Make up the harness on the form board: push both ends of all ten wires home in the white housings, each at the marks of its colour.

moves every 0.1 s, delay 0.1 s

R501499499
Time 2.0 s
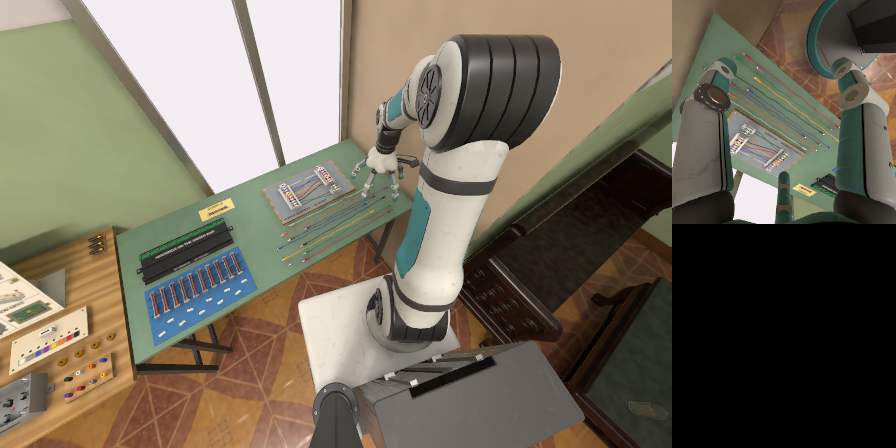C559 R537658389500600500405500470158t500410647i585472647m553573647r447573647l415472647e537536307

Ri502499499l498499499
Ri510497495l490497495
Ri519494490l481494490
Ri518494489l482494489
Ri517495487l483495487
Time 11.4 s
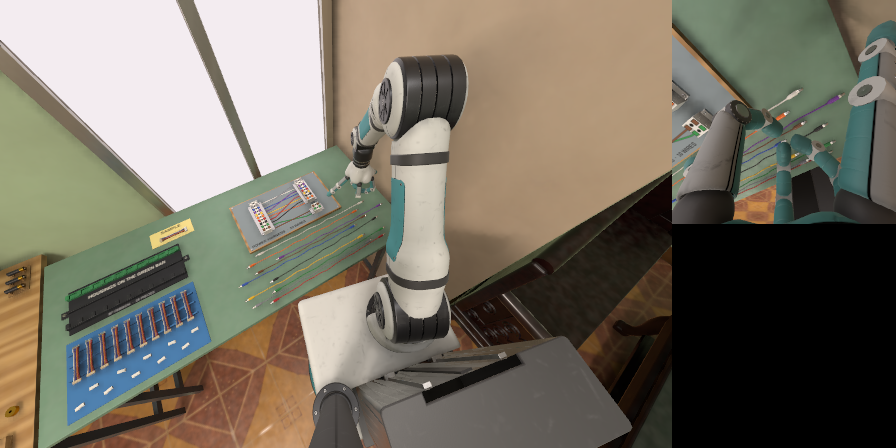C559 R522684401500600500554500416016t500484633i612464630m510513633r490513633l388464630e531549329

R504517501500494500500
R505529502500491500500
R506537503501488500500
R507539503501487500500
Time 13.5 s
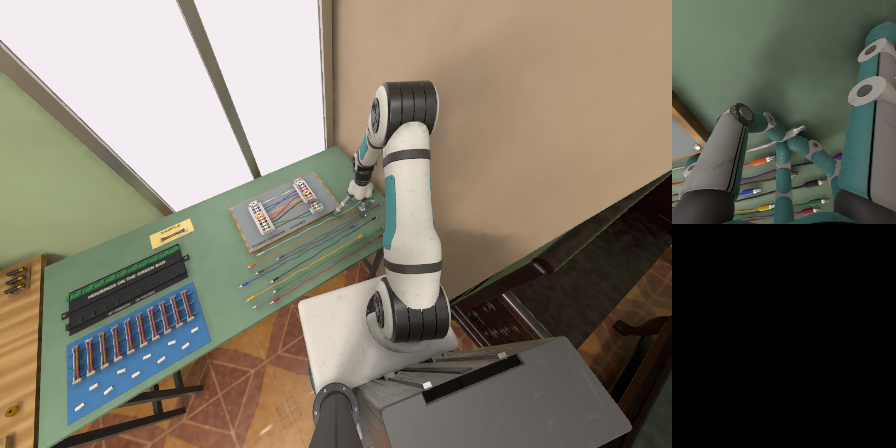C559 R526710403500600500574500432005t500489631i610464632m507509631r494508631l390464632e531565344

Rt500502499i494502505m498497499r502498499l506502505
Ri494502505m498497498l506502505
Rt500501500i494502505m499498499r502499499l506502505
R500500498t500501499i495501504
R498488496501496502500i497501502l504501503
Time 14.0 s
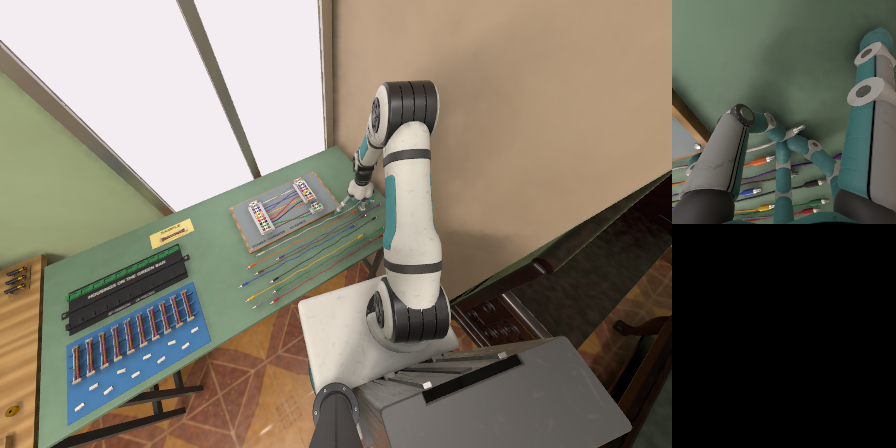C559 R526710403500600500574500432005t500489632i608465634m507509632r494508632l392465633e531564344

R495473494503491504500
R490461491504484505500t500503499
R484458487504477507500t500503499i497501502m497498498r502498498l502501501
R478469483503471508500t500503498i495502504l504501502
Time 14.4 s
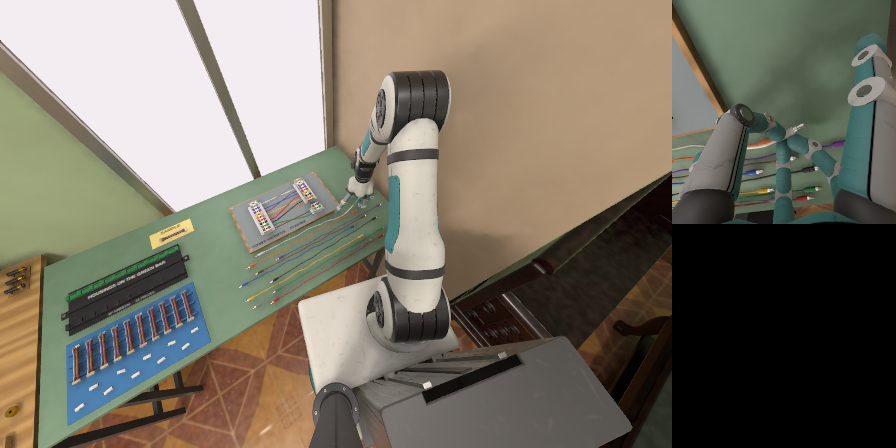C559 R522698400493600504585508447005t500490632i605466636m507509632r494508632l396466636e532553334

R473482479502467508500t500504498i494502504m497496497r503496497l505502503
R470492477501465508500t500504497i495502503l506502504
R470495476500465508500t500505497i496501503m496495496r504495496l505502503
R470497476499464508500t500505496i495501503l506502503
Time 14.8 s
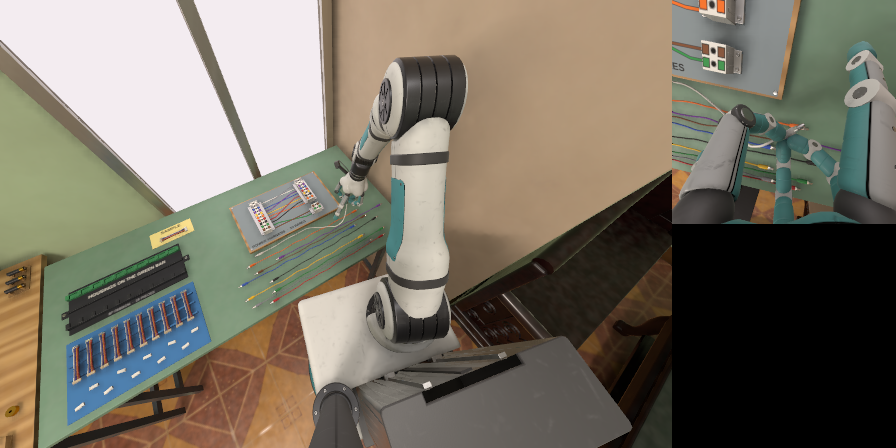C559 R509691391481598501598519494005t500490632i598468640m507509633r494508632l402468640e529549329

R470497476498464508500i495501503l506502503
R470499477496465507500i497501501r505494495l505501503
R470503480495467506500i498501501
R477514490494476503500i497501501l503501502
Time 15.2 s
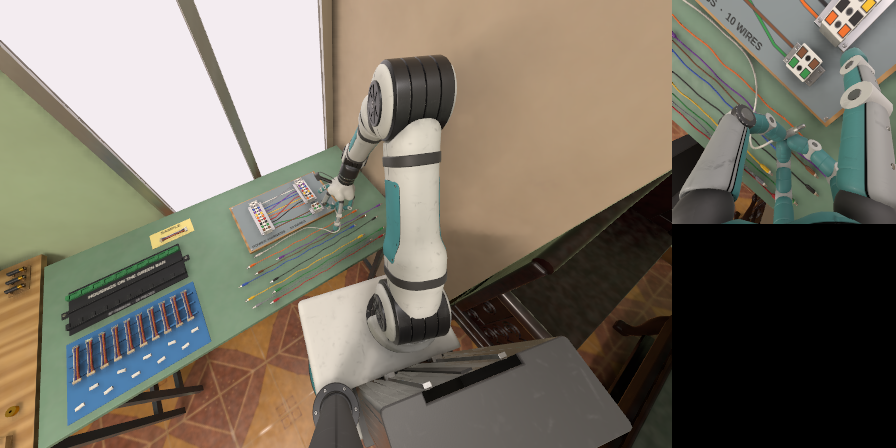C559 R496690381474595484585530543005t500490631i593470643m507509633r494508633l408470644e524551331

R485525501494488500500i496501502
R491528507495496498500t500504498r504495495
R495525508496499498500t500503499m497496497r504496496
R498514504498500499500t500503498
